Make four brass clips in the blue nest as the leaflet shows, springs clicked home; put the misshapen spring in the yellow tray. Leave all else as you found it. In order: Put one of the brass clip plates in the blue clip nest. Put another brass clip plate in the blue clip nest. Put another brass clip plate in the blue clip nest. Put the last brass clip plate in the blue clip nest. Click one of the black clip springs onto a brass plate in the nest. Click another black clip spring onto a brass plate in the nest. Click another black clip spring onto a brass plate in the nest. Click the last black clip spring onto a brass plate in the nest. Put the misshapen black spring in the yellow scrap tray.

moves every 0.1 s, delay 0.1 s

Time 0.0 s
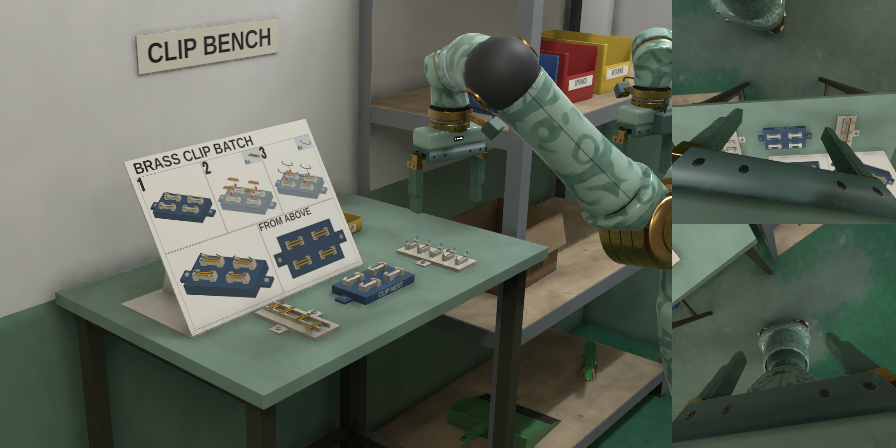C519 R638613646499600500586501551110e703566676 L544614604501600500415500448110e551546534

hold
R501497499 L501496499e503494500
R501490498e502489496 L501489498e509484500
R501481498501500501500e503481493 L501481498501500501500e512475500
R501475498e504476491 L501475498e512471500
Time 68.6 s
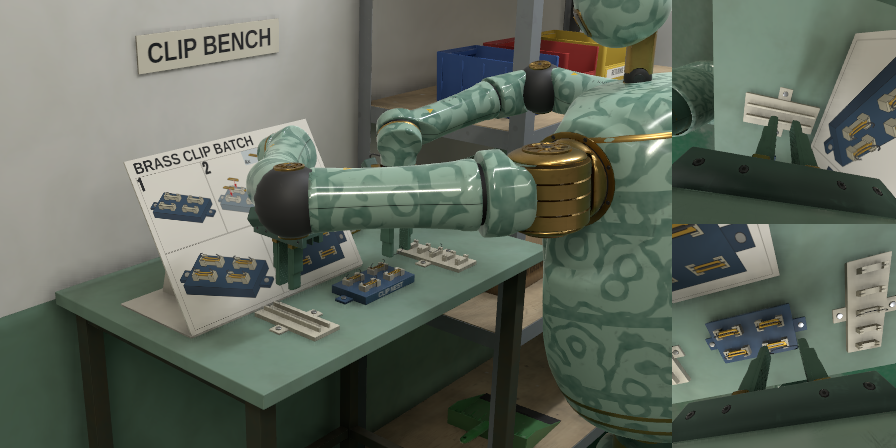C519 R526647637500600500568500574040e592577663 L481644593498600499427499569018e486584520

R499509494
R500506499
hold
hold
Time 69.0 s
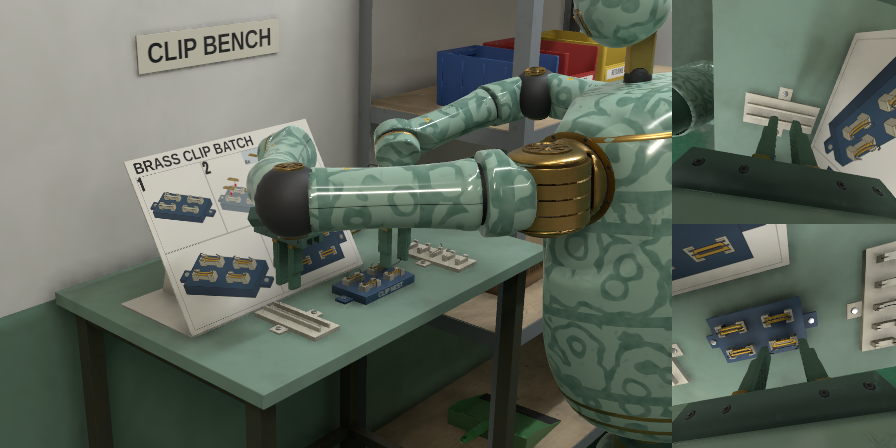C519 R526650635499600499568501574040e591579662 L481644593498600499427499569018e486584520

R501499499
R501500499
R500504500
R500508500
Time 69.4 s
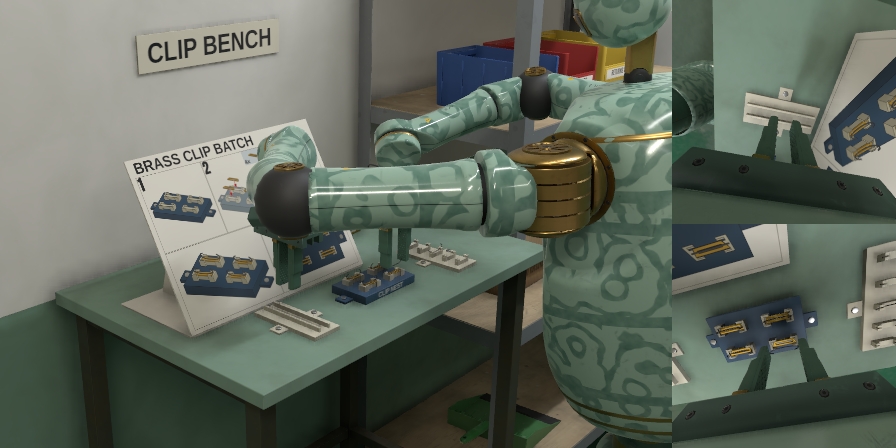C519 R526651635499600499568501574040e591579662 L481644593498600499427499569018e486584520

R500507500500500501500
R500504500
R501504500
R501504499
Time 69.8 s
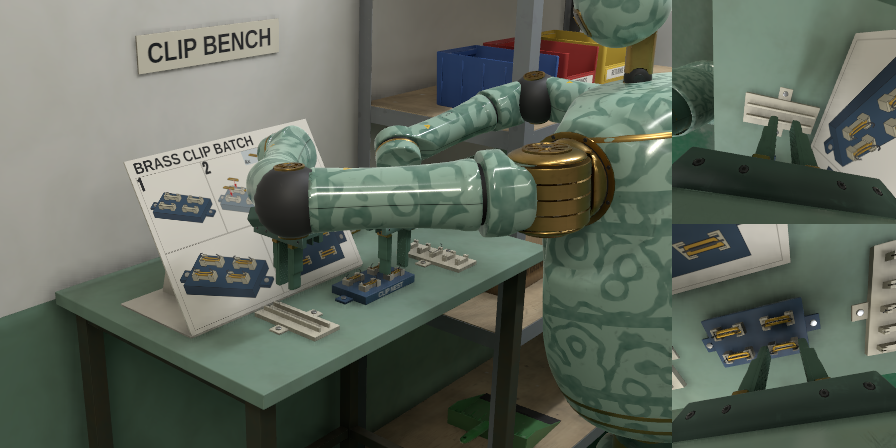C519 R526653635498600500568501574040e591581662 L481644593498600499427499569018e486584520

R501505499
R501506499
hold
hold
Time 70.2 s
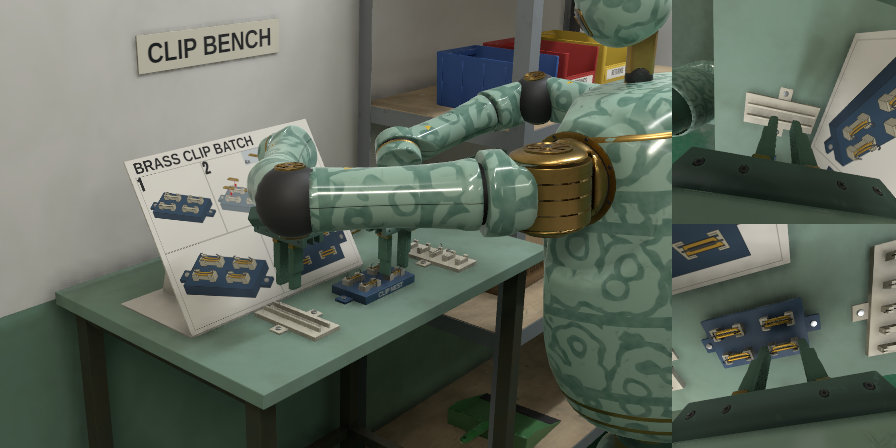C519 R526654635498600500568501573040e591581662 L481644593498600499427499569018e486584520

R501507499
R501507500
hold
hold
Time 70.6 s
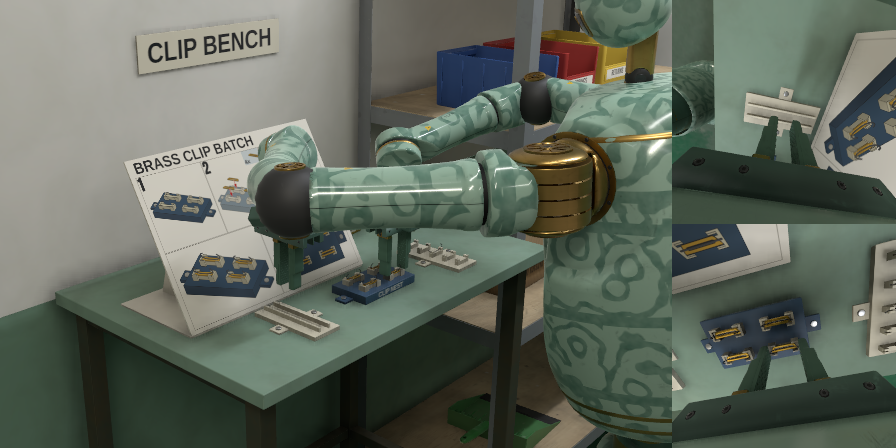C519 R526654635498600500568501574040e591581662 L481644593498600499427499569018e486584520

R501504499
R501500499
hold
hold
hold
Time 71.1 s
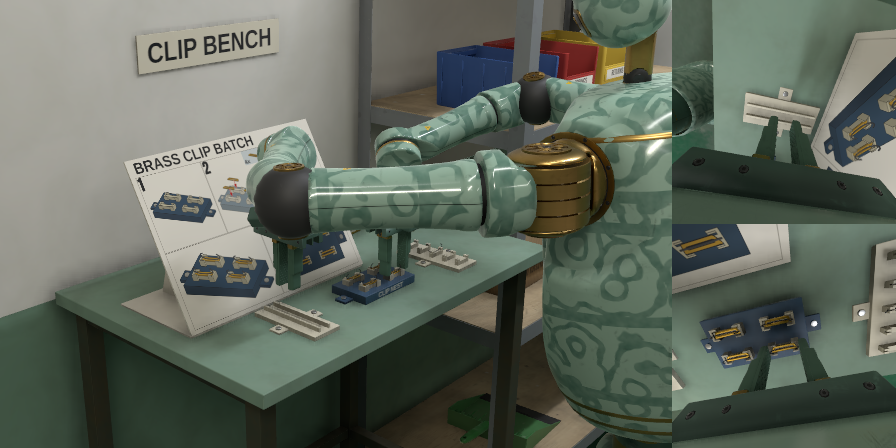C519 R526654635498600500568501574040e591581662 L481644593498600499427499569018e486584520

hold
R500500500500500500516
hold
hold
hold
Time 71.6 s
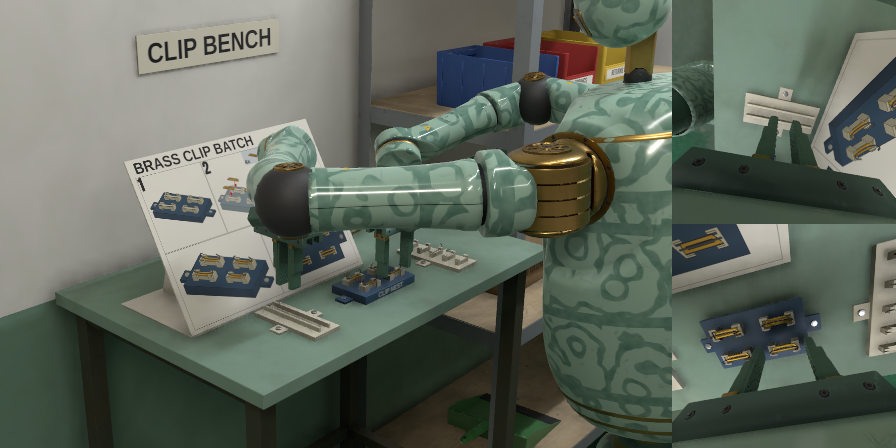C519 R526654635499600500568501574056e591581662 L481644593498600499427499569018e486584520

R501498500
R501494500
R501489501
R506485508
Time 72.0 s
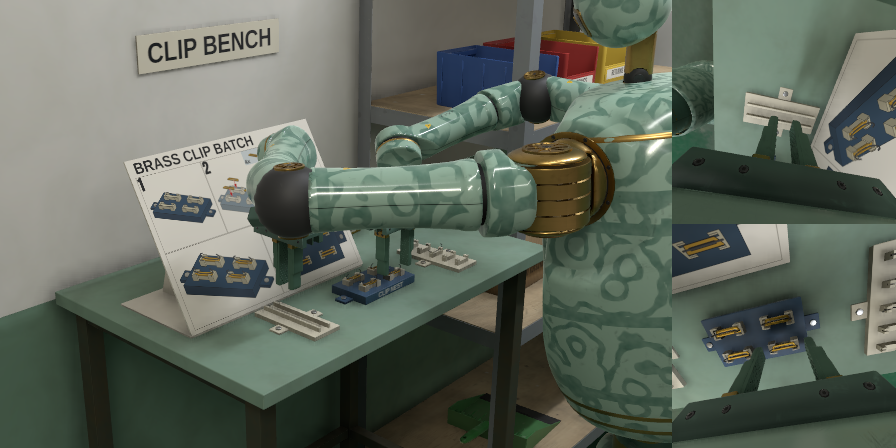C519 R526652635499600499568501574056e592579662 L481644593498600499427499569018e486584520

R512484517
R519489526
R523494533
R525498535
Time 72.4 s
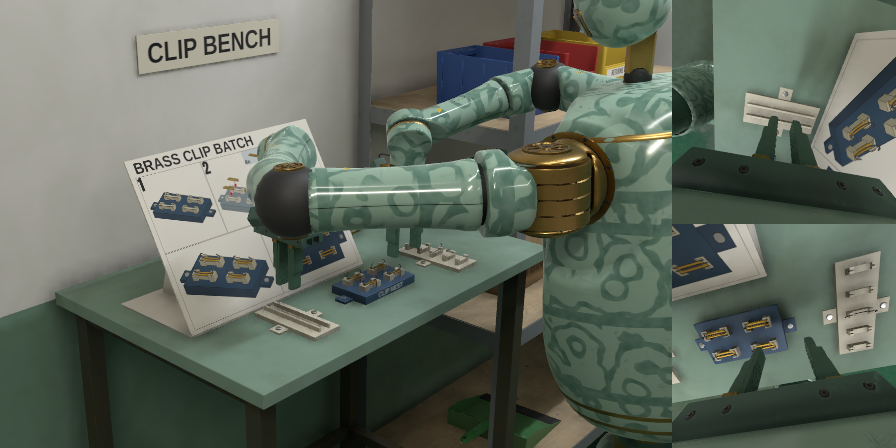C519 R533647646498600500568502574056e601575670 L481644593498600499427499569018e486584520

R526499536
R525500534e527501516
R522502531e525503513
R518505525
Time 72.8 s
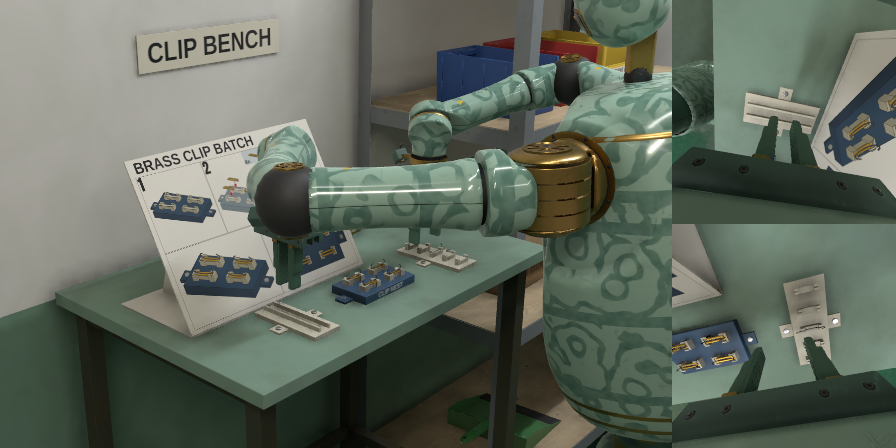C519 R544647661498600500568502574056e614575677 L481644593498600499427499569018e486584520

R514507519
R508509511
R503509504
R501506500
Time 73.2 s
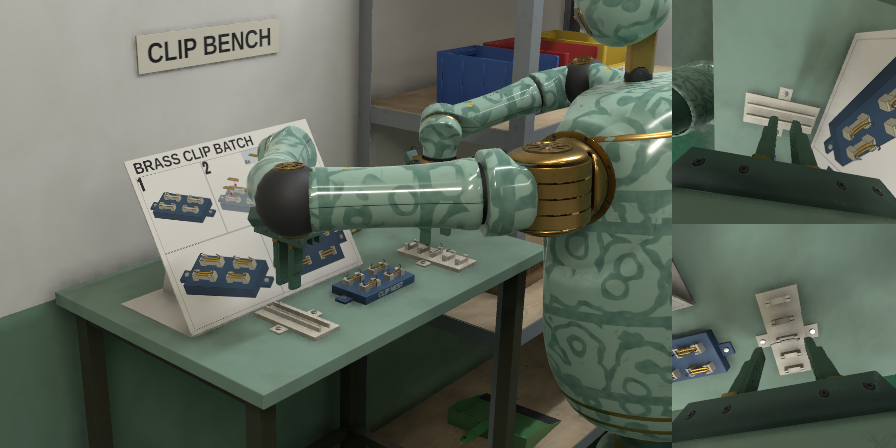C519 R548651667498600500568502574056e618577679 L481644593498600499427499569018e486584520

hold
hold
hold
R500505500
R500511500
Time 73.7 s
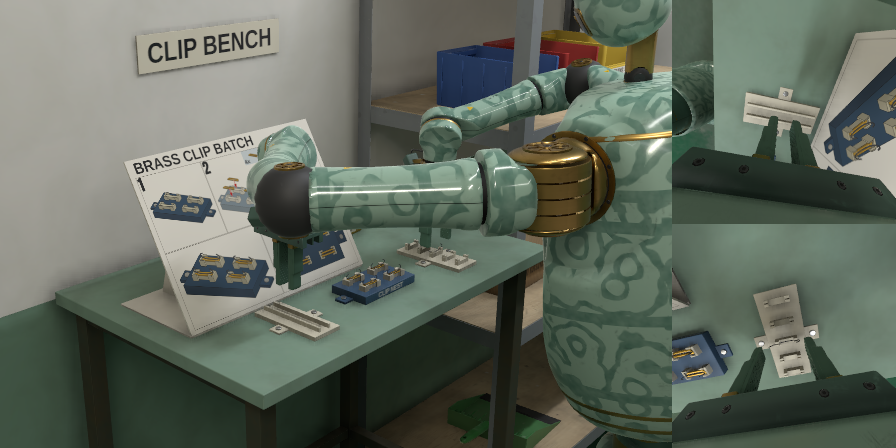C519 R548652666498600500568501574056e617578679 L481644593498600499427499569018e486584520

R501511500500500499500
R501507500
hold
hold
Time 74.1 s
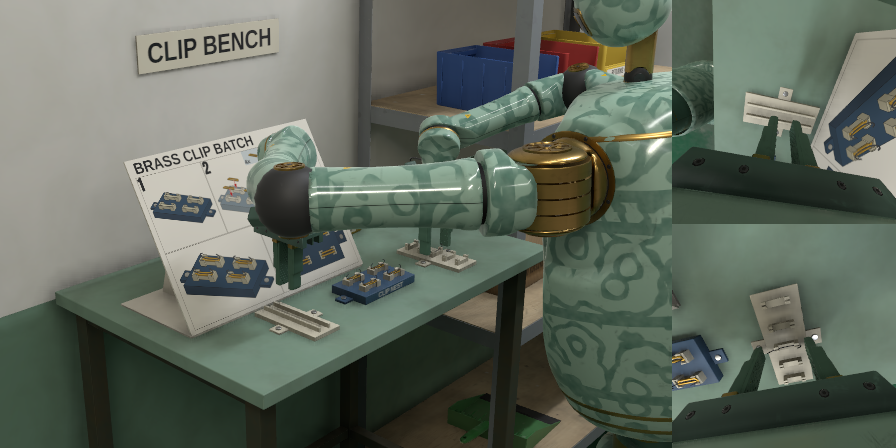C519 R548656667499600500568501574056e616580679 L481644593498600499427499569018e486584520

hold
R500500500500500500489
hold
hold
hold
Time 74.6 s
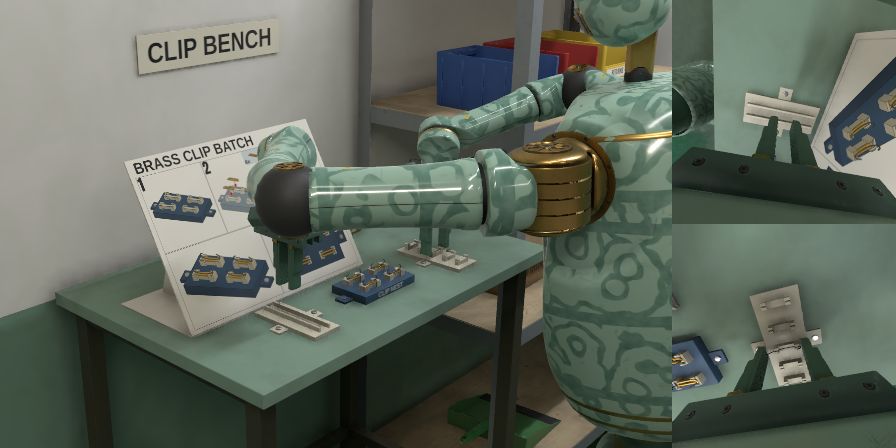C519 R548656667499600500568501574047e616580679 L481644593498600499427499569018e486584520

R501499499500500501497
hold
hold
R501493500500500500490
R500486501
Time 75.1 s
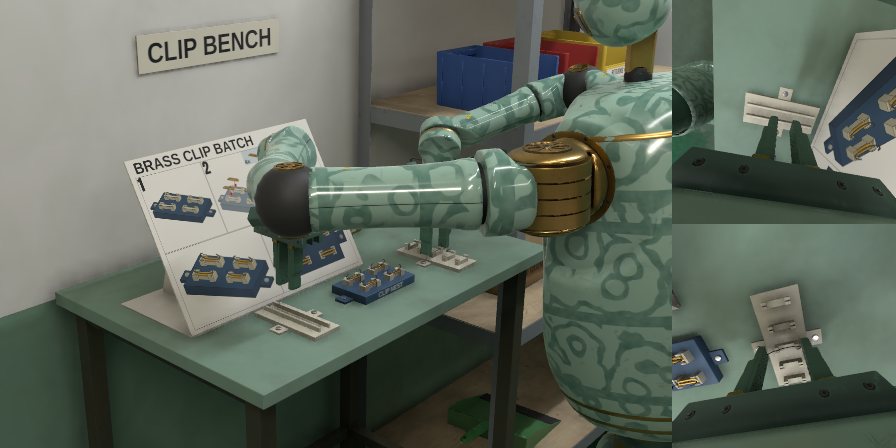C519 R548656667498600500568501574046e617579679 L481644593498600499427499569018e486584520

R494479504502501502500
R487477509505501504500
R476481518507500507500
R467489526508500509500
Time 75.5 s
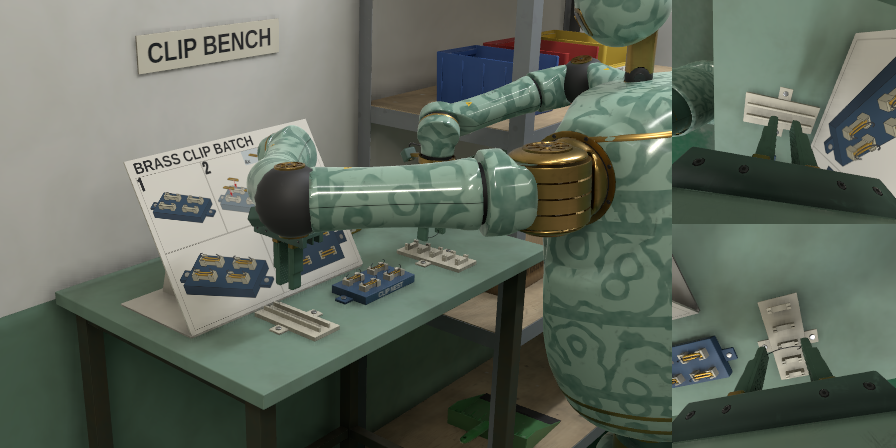C519 R544647670494600505568501573046e616575678 L481644593498600499427499569018e486584520

R463495530509500510500
R462498531509500510500
R462499530509499510500
R461500530510499511500
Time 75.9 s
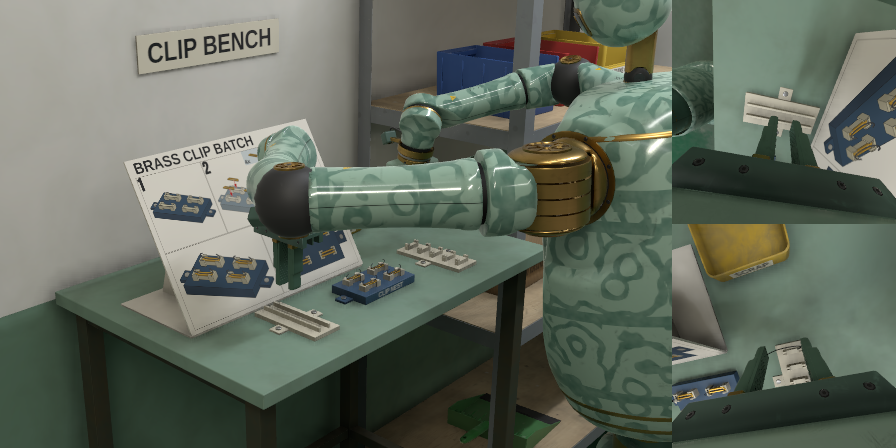C519 R527645683481597517568501573046e608577674 L481644593498600499427499569018e486584520

R461500530510500511500
R461500530510500511500
R463499528509500511500
R466500526509500510500
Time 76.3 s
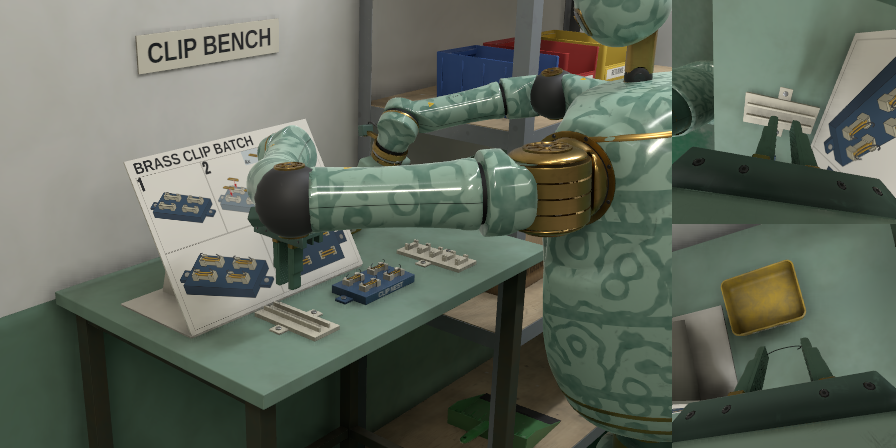C519 R511645696467590529568501573046e598583668 L481644593498600499427499569018e486584520

R472501523510500510500
R478502518510500510500
R486505511508500509500
R493508505506500506500
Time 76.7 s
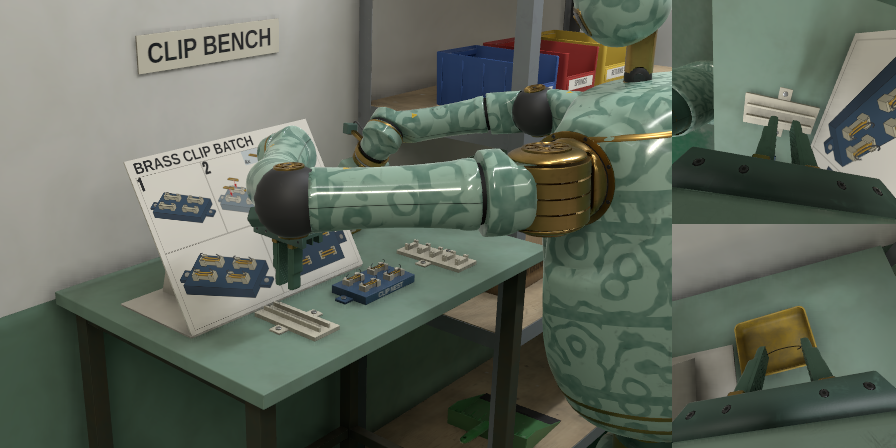C519 R499646705455580540568501573046e592589662 L481644593498600499427499569018e486584520

R498506501
R500502499501500501500
R501500500500500501500
hold
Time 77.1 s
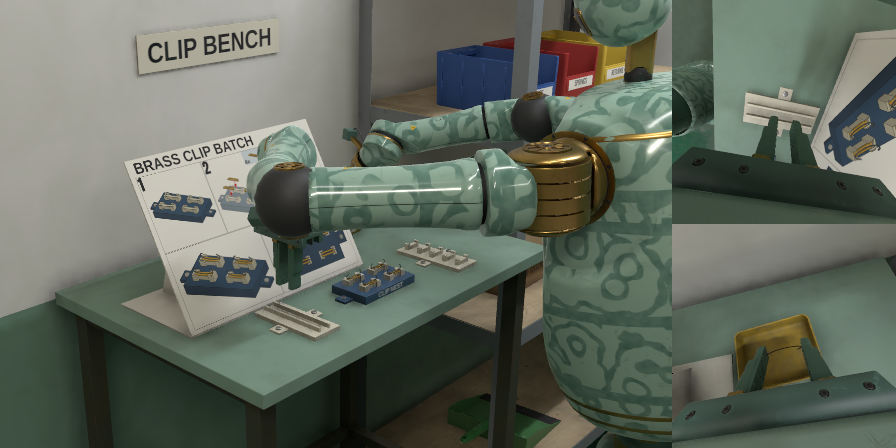C519 R498648706452576544568501573046e592590662 L481644593498600499427499569018e486584520

hold
R499507498
R498514497
R498517498
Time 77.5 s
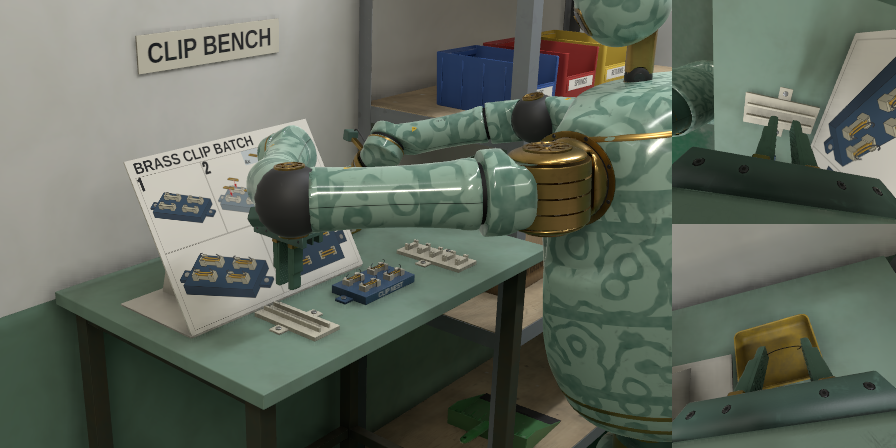C519 R498650706452576543568501573046e591592660 L481644593498600499427499569018e486584520

R500518499
R501513500
R501507499
R500502500
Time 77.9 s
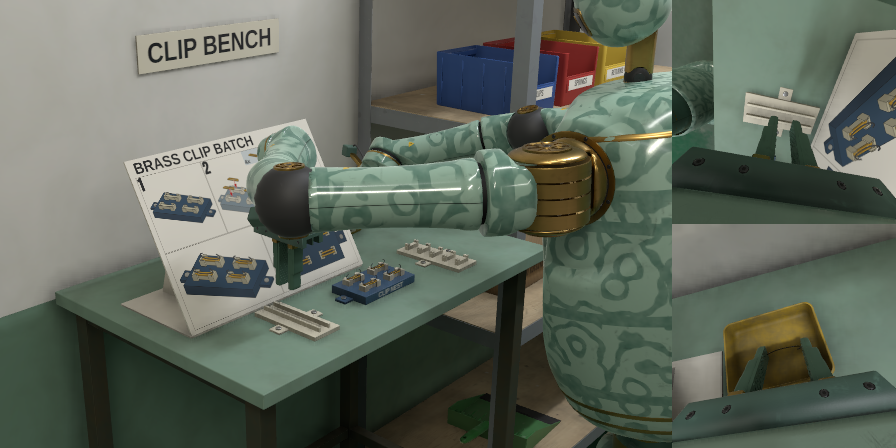C519 R498657706452576543568501573046e590596658 L481644593498600499427499569018e486584520

R500500500
hold
hold
R501499500500499500510
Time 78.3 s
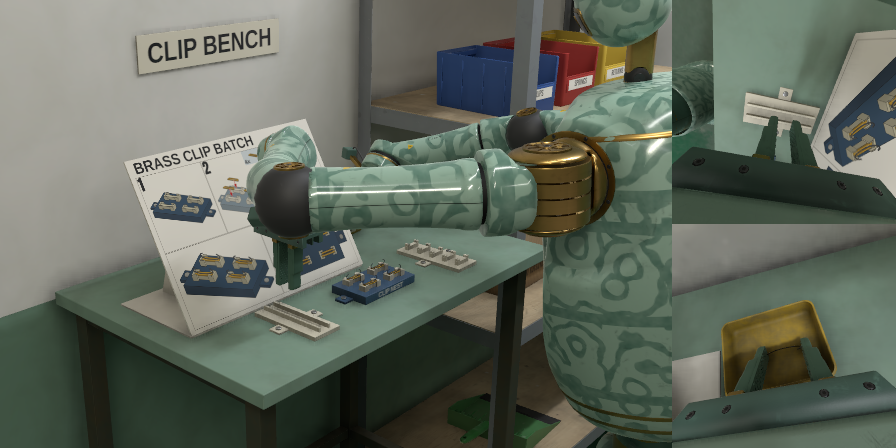C519 R498658706452576543568501573046e590596657 L481644593498600499427499569018e486584520

hold
R500499500500500500500
R500499499
R501498499
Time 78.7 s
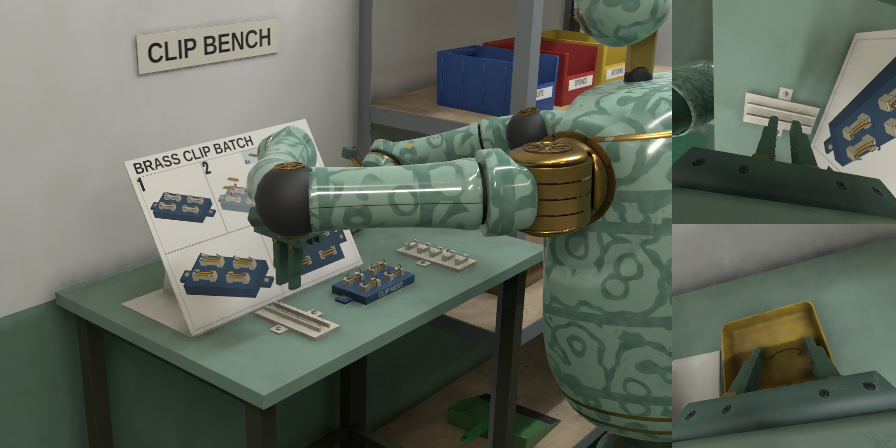C519 R498658706452576543568501574056e590596657 L481644593498600499427499569018e486584520

R501491500
R501483500
R503474498
R507470494
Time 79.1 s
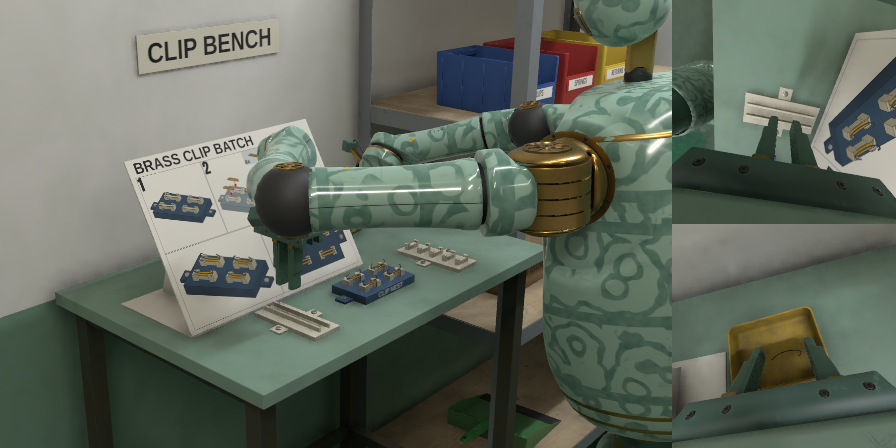C519 R498651705452576543568501574056e592591661 L481644593498600499427499569018e486584520

R517476485
R527487475e532482528
R533494471
R533498471
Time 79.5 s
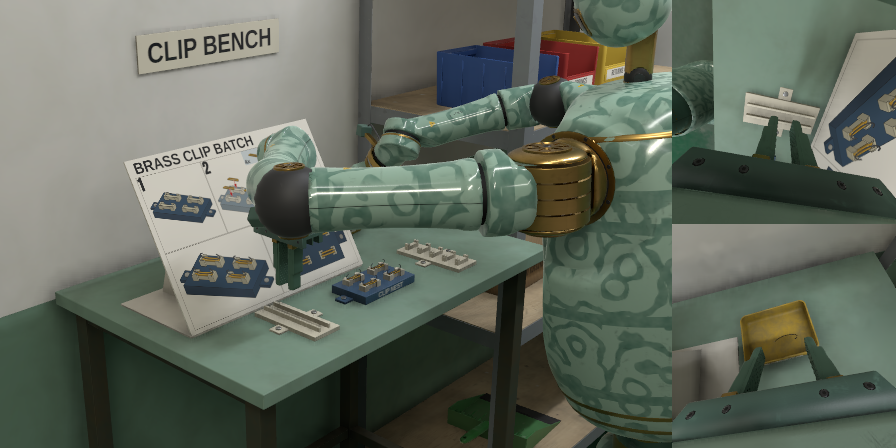C519 R508644696451576543568501574056e605583673 L481644593498600499427499569018e486584520

R530500473
R525500476
R520501481
R515500486
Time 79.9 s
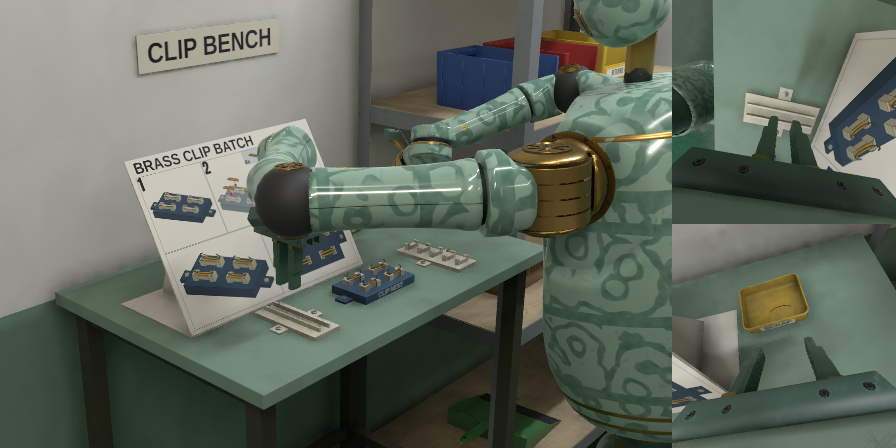C519 R519644686451576543568501574056e613579677 L481644593498600499427499569018e486584520

R508500493
R503500497
hold
hold
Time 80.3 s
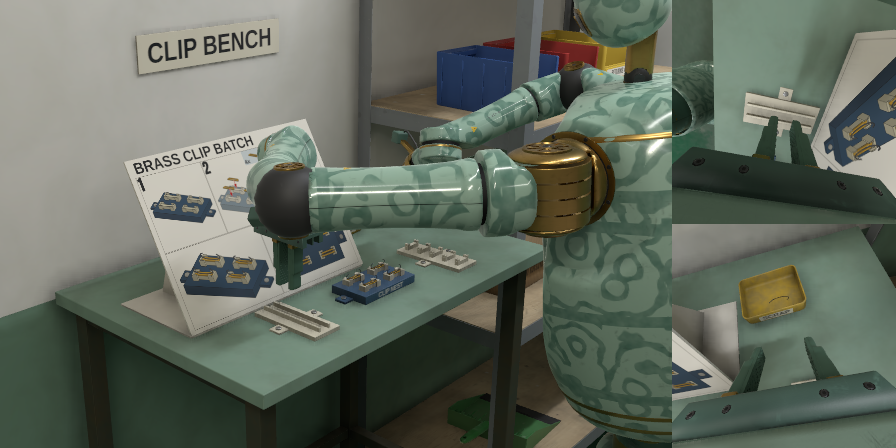C519 R522644684452576543568501574056e614579678 L481644593498600499427499569018e486584520

hold
hold
hold
hold
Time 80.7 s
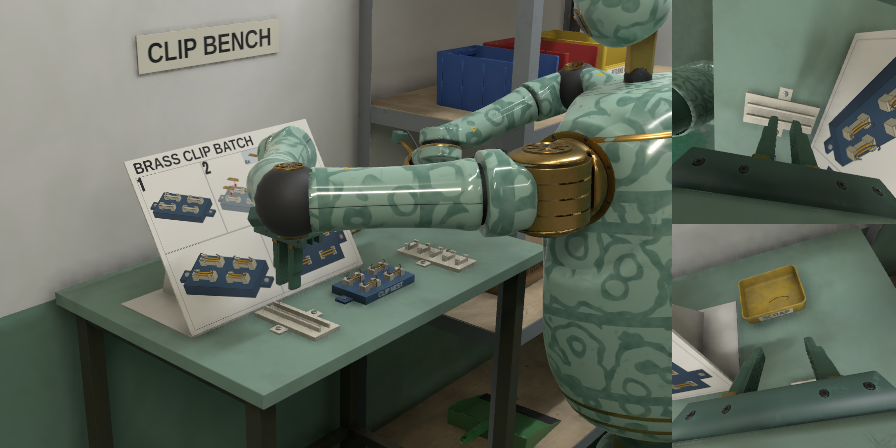C519 R521644684452576543568501574056e614579678 L481644593498600499427499569018e486584520

hold
hold
hold
hold
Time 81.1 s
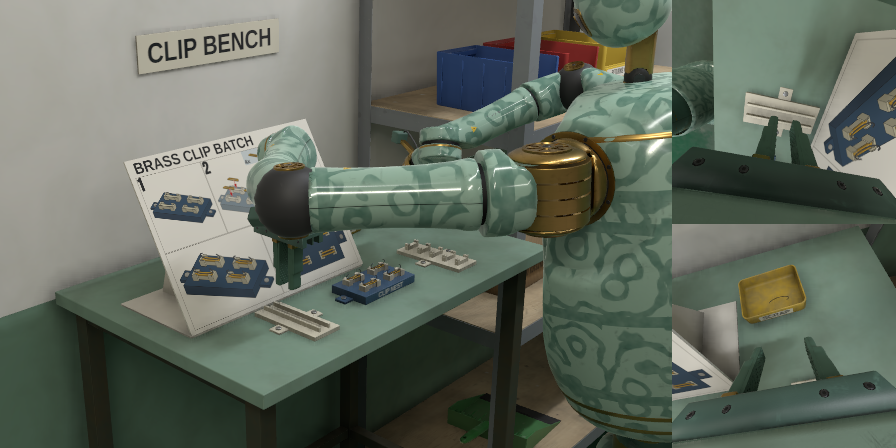C519 R521644684452576543568501574056e614579678 L481644593498600499427499569018e486584520

done
